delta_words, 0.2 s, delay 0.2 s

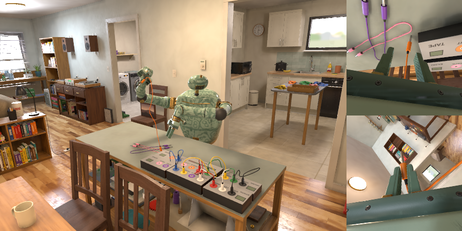R -208 215 1567, -3 16 -99, 59 80 11, 13. L -52 630 1621, -44 88 -19, 29 -6 -95, 42. Base. Camera 758, -1 28 96, 100 3 0

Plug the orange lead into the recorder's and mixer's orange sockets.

R right 0 tipaway 0 close 12 L left 37 down 58 near 32 tipnear 1 tipright 6 B500500500
